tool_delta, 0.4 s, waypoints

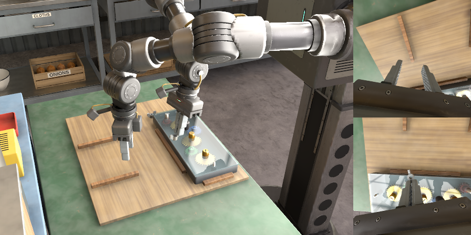R 9 678 942, -16 98 -13, -62 0 78, 3. L -140 678 846, 0 100 0, 9 0 100, 46. Base. Camera 791, 0 56 83, 100 0 0

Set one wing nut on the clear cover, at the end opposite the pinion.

R465413498500500500497 L500500500500500500500 B500500500
